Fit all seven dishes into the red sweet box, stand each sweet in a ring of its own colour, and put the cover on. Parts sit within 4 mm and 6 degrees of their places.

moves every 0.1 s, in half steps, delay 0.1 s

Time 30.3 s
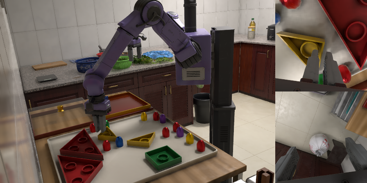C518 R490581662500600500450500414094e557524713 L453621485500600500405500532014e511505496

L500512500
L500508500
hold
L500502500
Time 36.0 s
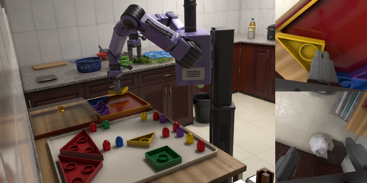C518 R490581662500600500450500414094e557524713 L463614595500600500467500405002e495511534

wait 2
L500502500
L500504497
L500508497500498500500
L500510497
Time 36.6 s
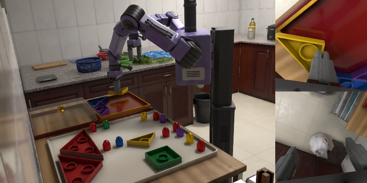C518 R490581662500600500450500414094e557524713 L462615595500600500467500405002e495511534

L498512499
L500512500
L500512500
L500512500
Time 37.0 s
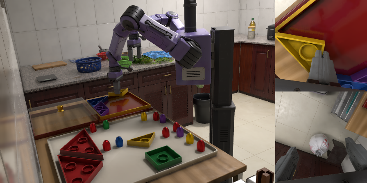C518 R490581662500600500450500414094e557524713 L462616595500600500468500405002e495512535

L500512500
L500514500
L499514502
L499514502e492512501
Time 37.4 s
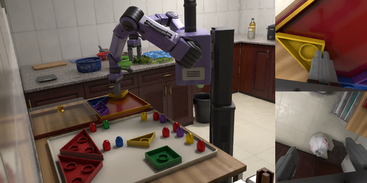C518 R490581662500600500450500414094e557524713 L462619595500600500468500405002e494513536

L499512502
L499512502
L499510502
hold
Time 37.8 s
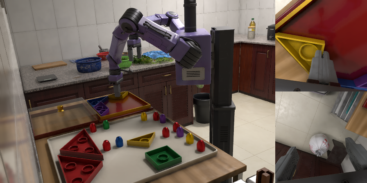C518 R490581662500600500450500414094e557524713 L462621595500600500468500405002e493515536

hold
hold
L500500500500500500512
hold
hold
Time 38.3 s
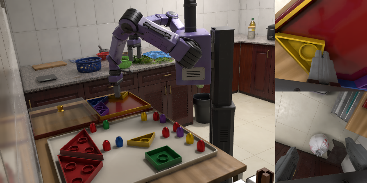C518 R490581662500600500450500414094e557524713 L462621595500600500468500405003e493515536

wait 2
L500492500
L501480498
L503464487500502500500
L506452469500504500500
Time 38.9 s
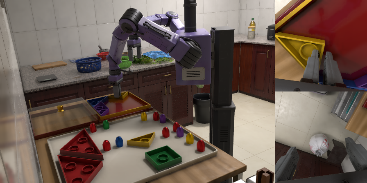C518 R490582662500600500450500414094e557524713 L462620595500600500468500405014e493515536

L511454437500508500500
L517466404500512500500e524468409
L522480375498514499500e528472387
L528490359498516499531e535480375
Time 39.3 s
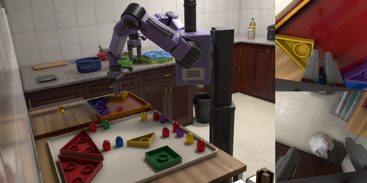C518 R490582662500600500450500414094e557524713 L463614588499600500465500406014e496509528

L531496351498516499500e543486371
L535500349498518499500e551494367
L537500350498518499500e560502366
L539500350498518499500
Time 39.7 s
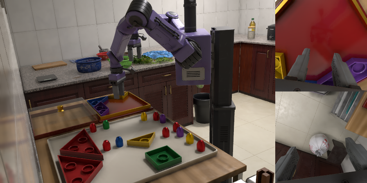C518 R490581662500600500450500414094e557524713 L468612565499600500457500410045e503507507

L539500350498518499500
L540502353498516499500e593530370
L534502379498514499500
L526504416498510499500
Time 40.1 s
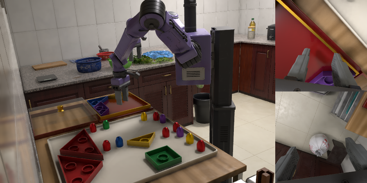C518 R490581662500600500450500414094e557524713 L474612541499600500448500414045e516509486

L519502444498508499500
L512502459
L516500464500504497500e534558440
L513500464500504497500e534640402
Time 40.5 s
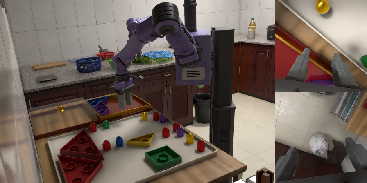C518 R490581662500600500450500414094e557524713 L478612529500600501444500417045e525513476

L513500464500504497500e541716384
L509502463498504499500e539762406
L508502458499506502500e551786448
L511502445498506503500e563766488
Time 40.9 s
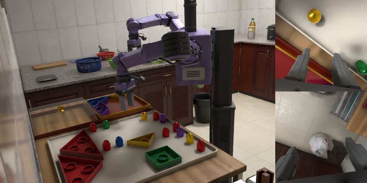C518 R490581662500600500450500414094e557524713 L480612524501600501442502419045e531540460

L516502428498506503500e577700510
L522502418498506503500e586628514
L529502398497508500500e598578511
L537502379497512500500e613560515
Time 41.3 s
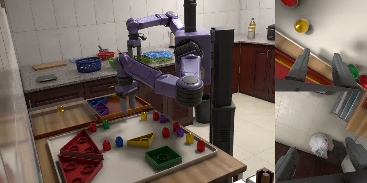C518 R490582662500600500450500414094e557524713 L482612515500600501439501421045e542576459

L544500361497514500500e622546520
L548500352496516499500e622526520
L552500347496516499500e615506519
L553500348497516498500e603492518
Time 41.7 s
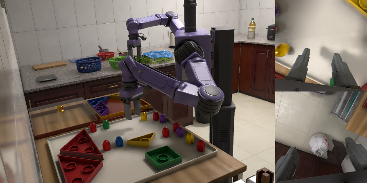C518 R490581662500600500450500414094e557524713 L488612495499600502433501426045e561586462

L555500350497518498500e592482516
L555498350498518499500e582476516
L557498351497518500500e574472515
L558498352497516500500e561468513
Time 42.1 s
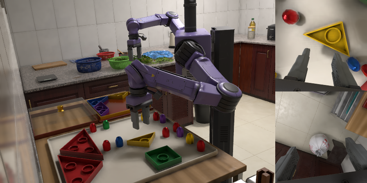C518 R490582662500600500450500414094e557524713 L497612472500600501426501433045e576584465

L558502355497516500500e547474512
L556506361498516499500e535482510
L550516376498514499500e520500511
L542524398497512500500e513508510
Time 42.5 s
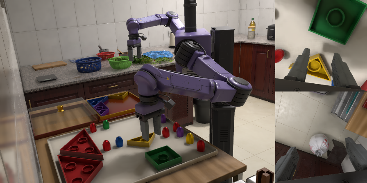C518 R490581662500600500450500414094e557524713 L506613449500600501420500439045e585581468

L531528428497510500500e508510509
L520526455e506504505
L509518476e503500502
L504510488
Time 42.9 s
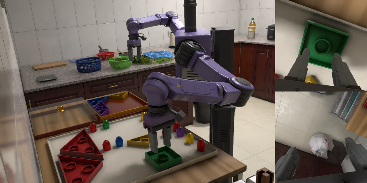C518 R490581662500600500450500414094e557524713 L512617436500600500417500445045e587582469

hold
L501502498
hold
hold
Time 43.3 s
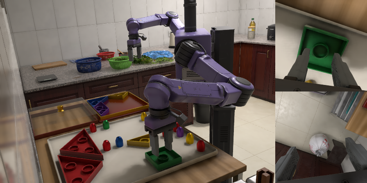C518 R490581662500600500450500414094e557524713 L513618435500600500417500445045e587582469

L502506501
L502512501
L502520501
L502526501
L502528501
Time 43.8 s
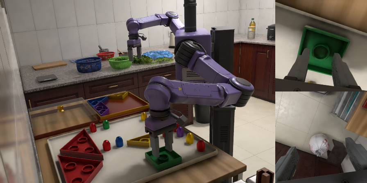C518 R490581662500600500450500414094e557524713 L513620435500600500417500445045e587583470

L502528501
L500522500
L500514500
L500508500
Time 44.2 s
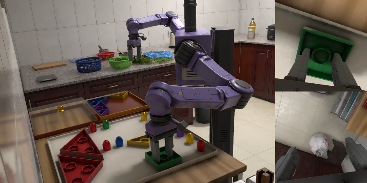C518 R490581662500600500450500414094e557524713 L513624435500600500417500445045e587585471

hold
hold
L500500500500500500484
hold
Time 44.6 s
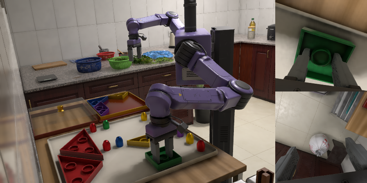C518 R490581662500600500450500414094e557524713 L513625435500600500417500445045e587585471

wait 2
L500498500
L498488506500498500500
L495476516500496500500
L486456540500494500500e504472488
